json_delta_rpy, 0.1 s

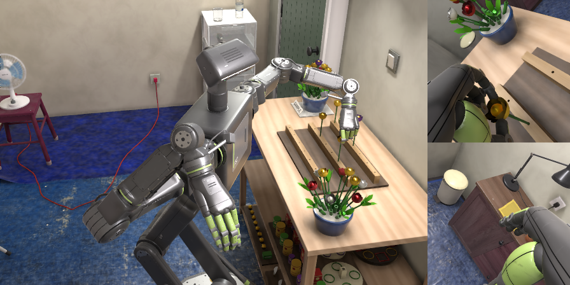R 200 -459 434, -1 -1 -100, 82 -57 0, 96, tips 15 -12 123, 21 106 124, 4 106 125, -13 107 122, -28 104 102. L 387 479 156, -1 0 -100, -23 97 0, 15, tips 17 -25 106, 18 -67 107, 6 -44 67, -10 -41 60, -21 -40 54. Base. Camera 472 -1177 1149, -31 79 -53, 93 36 -2

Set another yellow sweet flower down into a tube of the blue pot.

{"left": {"position": {"x": -0.1, "y": -0.3, "z": 9.6}, "grip": 0.13}}
